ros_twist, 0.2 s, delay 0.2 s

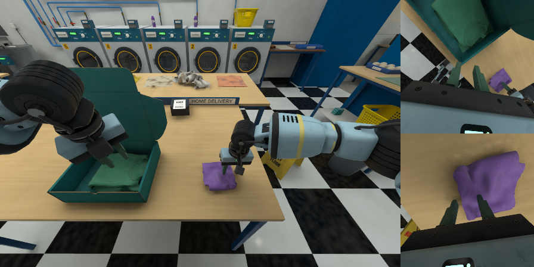R 501 -127 24, 0 5 -100, -7 100 5, 44. L 414 225 220, 17 1 -99, 64 -76 10, 28. Base. Head 0 42. Camera 191 0 513, 74 0 -67, 0 -100 0

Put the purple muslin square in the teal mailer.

right_twist: {linear: {x: 0.001, y: 0.000, z: -0.001}, angular: {x: 0.00, y: 0.00, z: 0.00}}
right_gripper: {position: 0.044}
left_twist: {linear: {x: 0.000, y: 0.000, z: 0.000}, angular: {x: 0.00, y: 0.00, z: 0.00}}
left_gripper: {position: 0.028}
cmd_vel: {linear: {x: 0.000, y: 0.000}, angular: {z: 0.00}}
head: {pan: 0.00, tilt: 0.00}
